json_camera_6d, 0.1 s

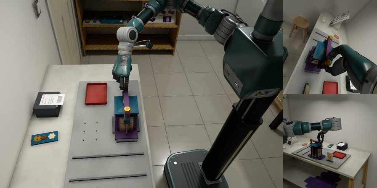R -72 -45 994, -5 70 72, -16 70 -69, 25, tips 15 26 124, 24 67 125, 6 67 125, -10 40 60, -22 40 55. Base. Camera 916, 6 -70 -71
{"arm": {"position": [-0.072, -0.045, 0.994], "rotation": [0.986, 0.147, -0.074, -0.157, 0.702, -0.694], "gripper": 0.025, "thumb": [0.015, 0.026, 0.124], "index": [0.024, 0.067, 0.125], "middle": [0.006, 0.067, 0.125], "ring": [-0.010, 0.040, 0.060], "little": [-0.022, 0.040, 0.055]}, "base": [0.000, 0.000, 0.000]}

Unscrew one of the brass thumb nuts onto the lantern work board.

{"arm": {"position": [-0.072, -0.044, 0.994], "rotation": [0.901, 0.344, -0.265, -0.430, 0.628, -0.648], "gripper": 0.026, "thumb": [0.015, 0.027, 0.124], "index": [0.024, 0.067, 0.125], "middle": [0.006, 0.066, 0.126], "ring": [-0.010, 0.040, 0.062], "little": [-0.021, 0.040, 0.059]}, "base": [0.000, 0.000, 0.000]}
